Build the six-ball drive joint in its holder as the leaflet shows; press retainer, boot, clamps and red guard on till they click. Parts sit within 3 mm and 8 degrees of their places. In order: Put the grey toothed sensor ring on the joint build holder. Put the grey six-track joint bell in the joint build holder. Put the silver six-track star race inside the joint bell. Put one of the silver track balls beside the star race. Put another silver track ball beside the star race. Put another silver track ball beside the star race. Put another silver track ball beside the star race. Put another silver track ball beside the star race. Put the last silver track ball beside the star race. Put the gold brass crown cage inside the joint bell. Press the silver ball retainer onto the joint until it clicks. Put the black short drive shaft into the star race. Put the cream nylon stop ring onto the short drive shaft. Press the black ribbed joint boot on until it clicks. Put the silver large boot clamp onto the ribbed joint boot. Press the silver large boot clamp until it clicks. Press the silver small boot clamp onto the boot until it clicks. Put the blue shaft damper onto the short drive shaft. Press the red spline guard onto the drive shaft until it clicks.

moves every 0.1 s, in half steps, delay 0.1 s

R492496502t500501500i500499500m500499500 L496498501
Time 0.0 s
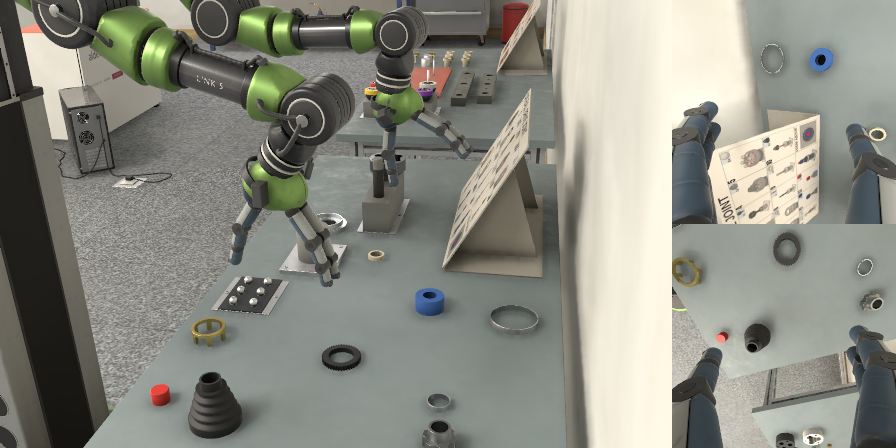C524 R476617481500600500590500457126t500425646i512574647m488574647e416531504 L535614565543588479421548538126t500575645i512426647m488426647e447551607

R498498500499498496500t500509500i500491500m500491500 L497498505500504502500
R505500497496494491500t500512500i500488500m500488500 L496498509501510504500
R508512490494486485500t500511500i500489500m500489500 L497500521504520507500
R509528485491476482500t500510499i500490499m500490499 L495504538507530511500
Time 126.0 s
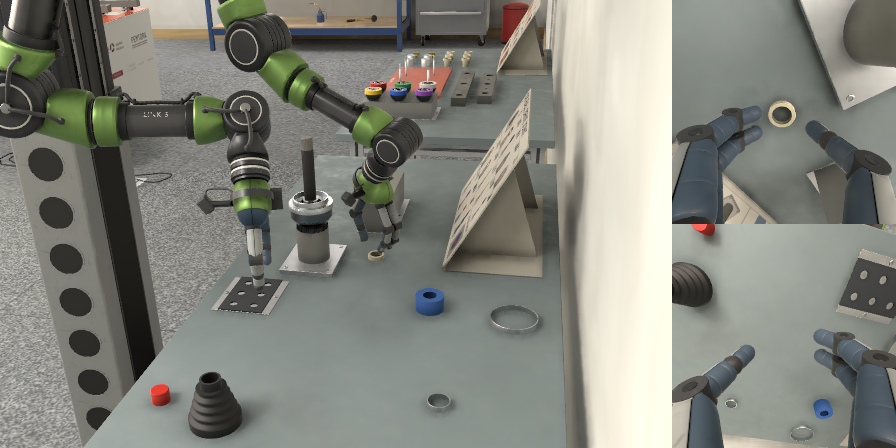C524 R463637518500600500492500600061t500461646i512538646m488539646e377567530 L513666599500600500434500575044t500531645i512470646m488470647e460568623

L500534500
L499520502
hold
hold
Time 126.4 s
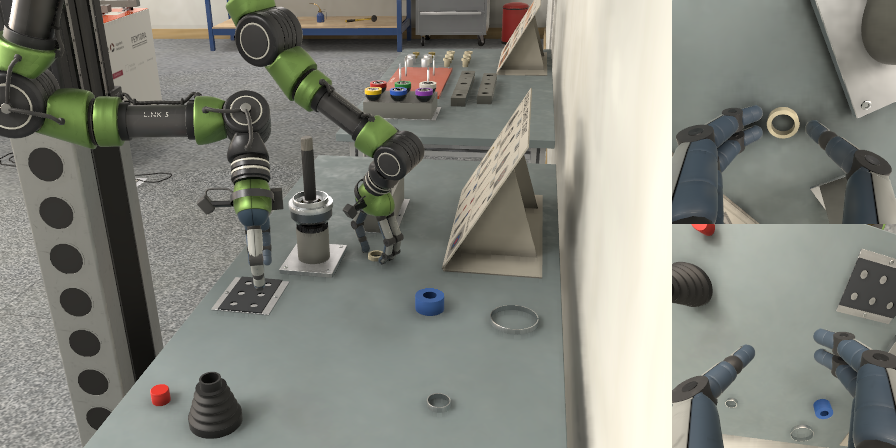C524 R464637517500600500492500600061t500461646i512538646m488539646e377567530 L513672599500600500434500576043t500531645i512470646m488471646e465565620

hold
L497504503t500500501m500499501
Li500500501
Lt500497501i500503501m500503501
Lt500495500i500504500m500505500
Li500505500m500505500
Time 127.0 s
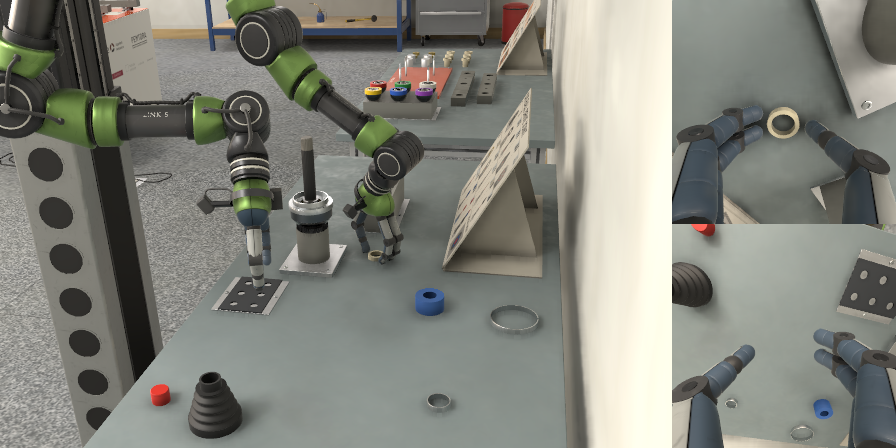C524 R463637517500600500492500600061t500461646i512538646m488539646e377567530 L513672599500600500434500576042t500530646i512471647m488471647e465565620

Lt500494500i500505500m500506500
Lt500495500i500505500m500505500
Lt500495500i500505500m500505500
Lt500495500i500505500m500505500
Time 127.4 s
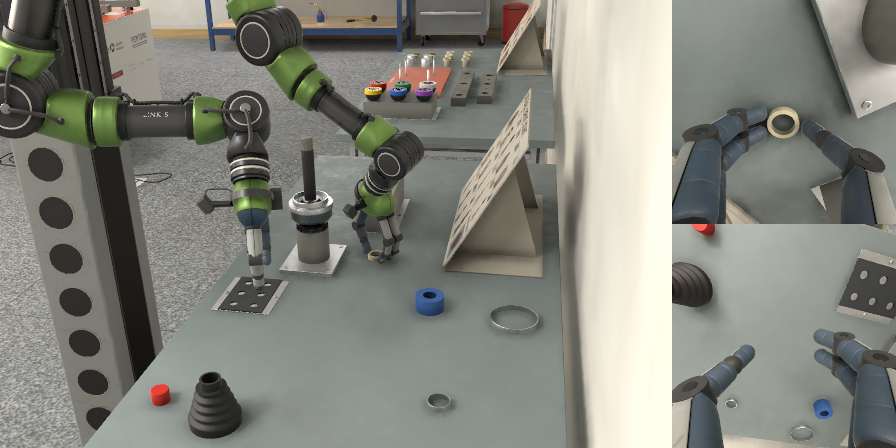C524 R463637518500600500492500600061t500461646i512538646m488539646e377567530 L513672599500600500434500576034t500526646i512475647m488476647e465565620

Lt500495500i500505500m500505500
Lt500495500i500505500m500505500
Lt500498500i500501500m500501500
Lt500495498i500502499m500502499
hold
L498502500t500494498i500503499m500503499
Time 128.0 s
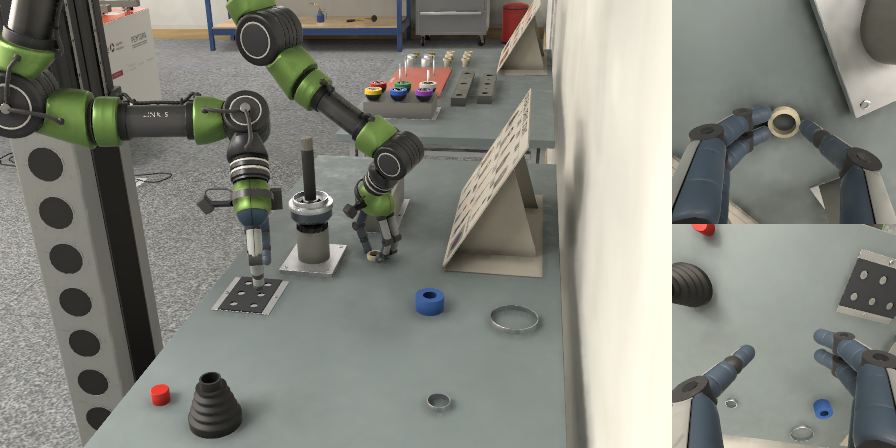C524 R463637518500600500492500600061t500461646i512538646m488539646e377567530 L513672599500600501434500576027t500524645i512479646m488480646e465564620

L498484500498504500500t500495499
L498464499498510500500
L499436494500524500500
L499418488500536498500
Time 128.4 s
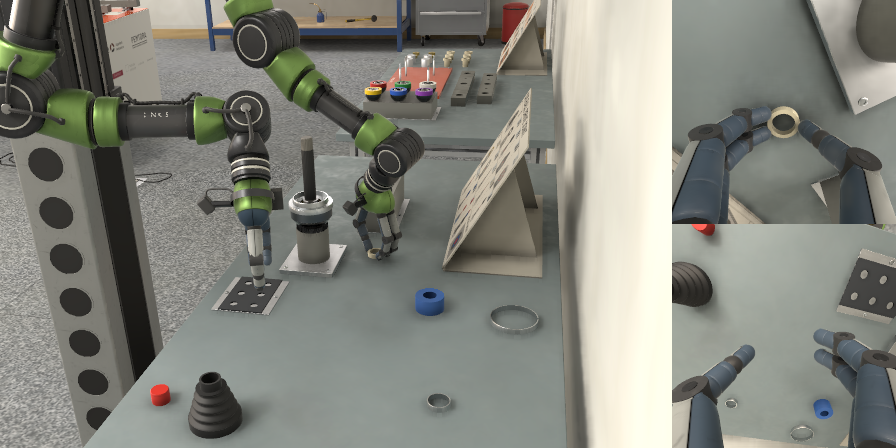C524 R464638517500600500492500600061t500461646i512538646m488539646e377568530 L513670599500600500437500577027t500523645i512479646m488480646e463566621

L505414478499546494500
L512418472496548491500
L516426467493550489500
L518428466493552489500
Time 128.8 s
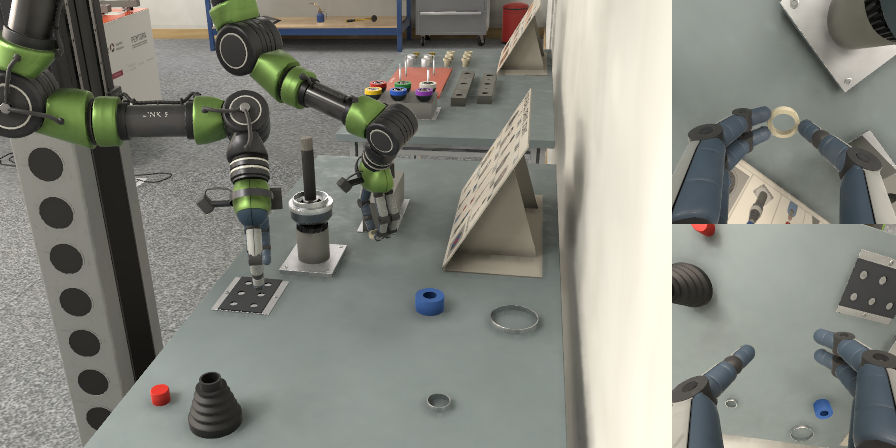C524 R463637518500600500492500600061t500461646i512538646m488539646e377567530 L515656594503600498459504591027t500523645i512479646m488480646e453570625

L514430467496554491500
L509428471498554492500
L503426472500554494500
L499424473502552493500
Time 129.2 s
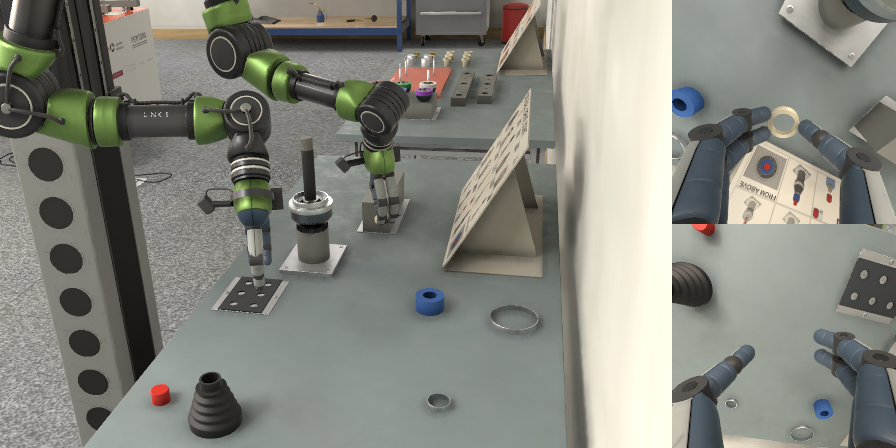C524 R464637518500600500492500600061t500461646i512538646m488539646e377567530 L517645589506600494487507599027t500523645i512479646m488480646e448572626

L492422477503552495500
L488420478503554495500
L482418484505554497500
L476418486505554497500
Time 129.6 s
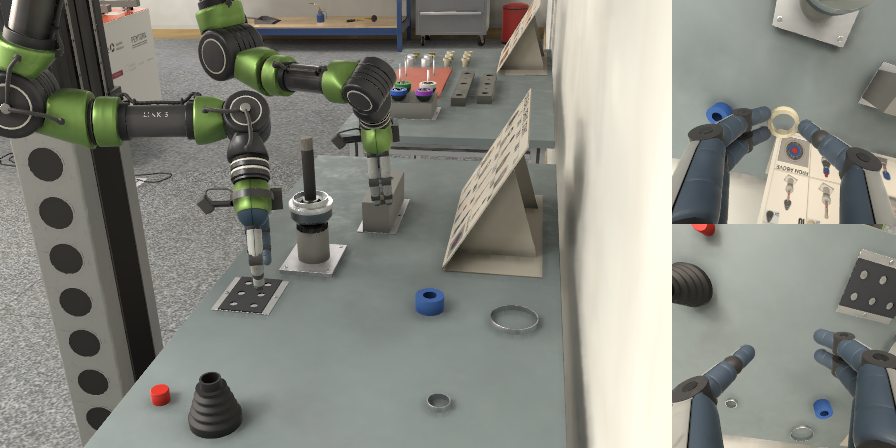C524 R463637517500600500492500600061t500461646i512538646m488539646e377567530 L517634586507600494512505599027t500523645i512479646m488480646e445573627

L469416491505552497500
L462416495506554499500
L453416502506554499500
L444416506508554500500
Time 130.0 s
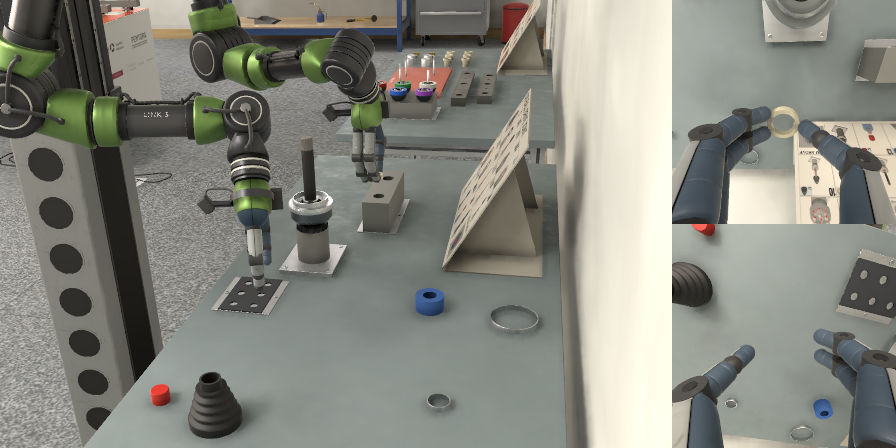C524 R463637517500600500492500600061t500461646i512538646m488539646e377567530 L512621584507600495540502592027t500523645i512479646m488480646e440574630

L436418516508552500500
L427420523507552502500
L420426533507552504500
L415432540506552507500
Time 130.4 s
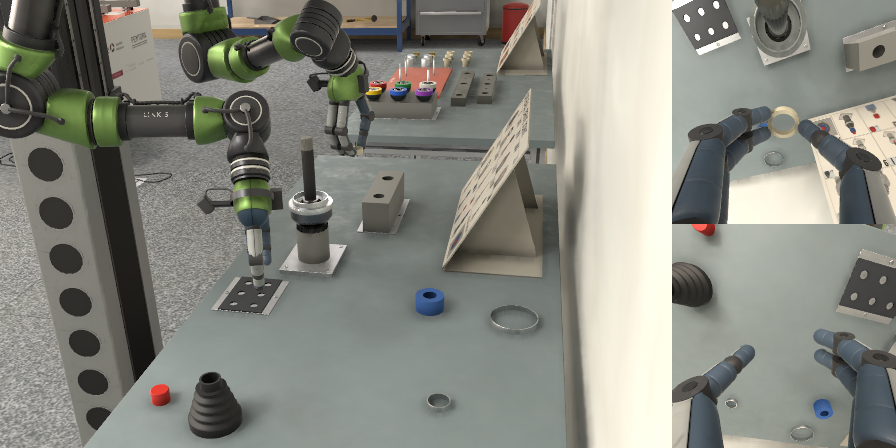C524 R463637517500600500492500600061t500461646i512538646m488539646e377567530 L501607587505600497566499575027t500523645i512479646m488480646e431576637

L414442544506552509500
L417452548506552507500
L424468544503552505500
L436484539503548503500
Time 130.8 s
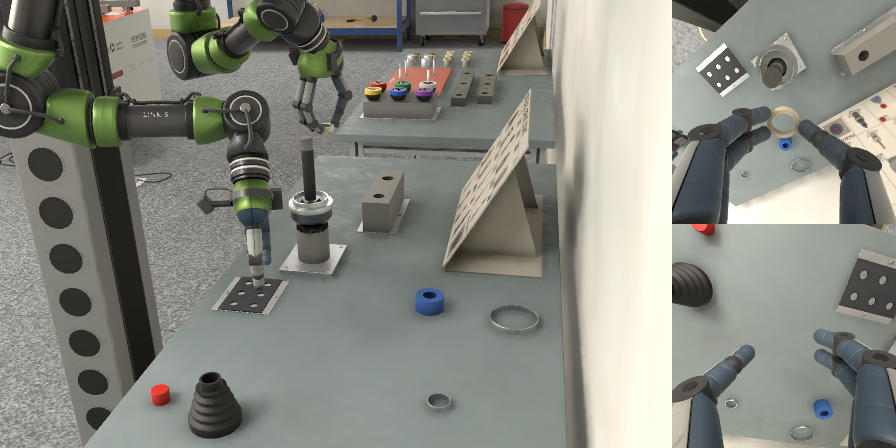C524 R463637518500600500492500600061t500461646i512538646m488539646e377567530 L489600593501600499583499556027t500523645i512479646m488480646e425576644

L454506530500540502500
L470522520500530502500
L484524510
hold
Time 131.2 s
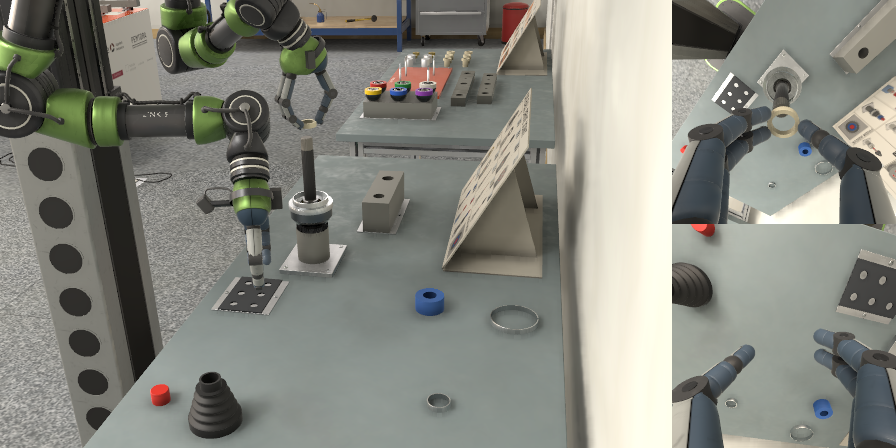C524 R463637518500600500492500600061t500461646i512538646m488539646e377567530 L482601598500600500593500537027t500523645i512479646m488480646e416574656

hold
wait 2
L499500502
L499502502
L498512500
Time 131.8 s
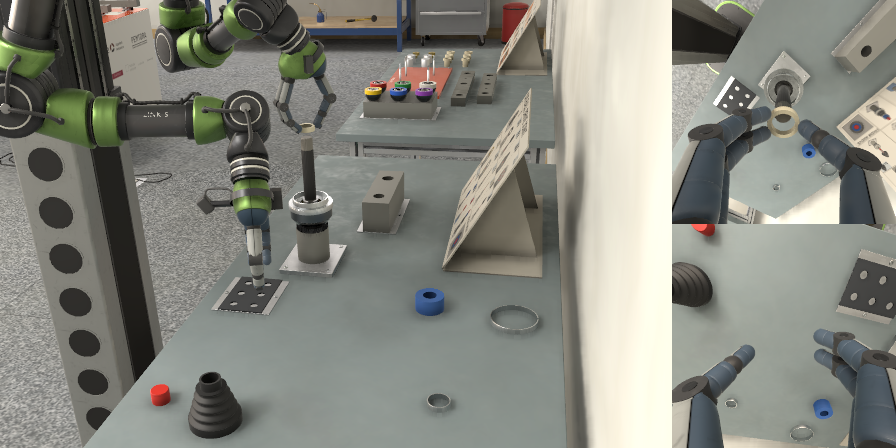C524 R463637518500600500492500600061t500461646i512538646m488539646e377567530 L482602598500600500593500536027t500523645i512479646m488480646e416574656

L500522500
L500536498
L500550500
L498574500500500498500
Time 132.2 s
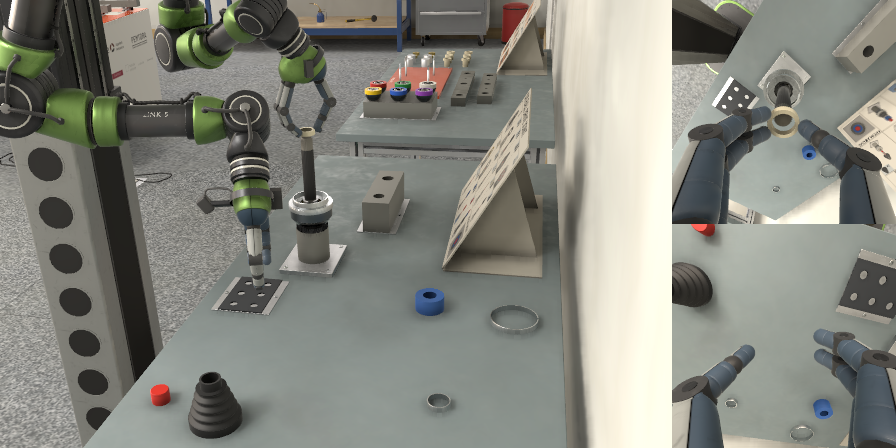C524 R463637518500600500492500600061t500461646i512538646m488539646e377567530 L482605598500600500593500536027t500523645i512479646m488480646e415574657

L498598500
L498614500498500499500
L499614502493500496500
L497584505480500493500
